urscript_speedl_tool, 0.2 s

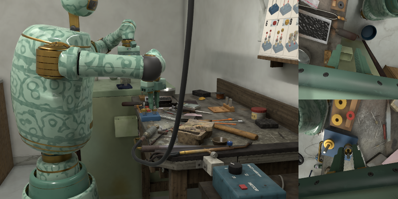R 14 318 1296, 1 100 0, 79 -1 62, 20. L -108 179 1527, -1 100 0, -99 -1 -13, 32. Base. Camera 376, -1 22 98, 100 2 0

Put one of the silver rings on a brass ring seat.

speedl(in_tool([0.000, 0.002, 0.000, 0.00, 0.00, 0.00]), a=5) # right
rq_move(186) # right
speedl(in_tool([0.000, 0.000, 0.000, 0.00, 0.00, 0.00]), a=5) # left
rq_move(182) # left
set_base([0.000, 0.000, 0.00])
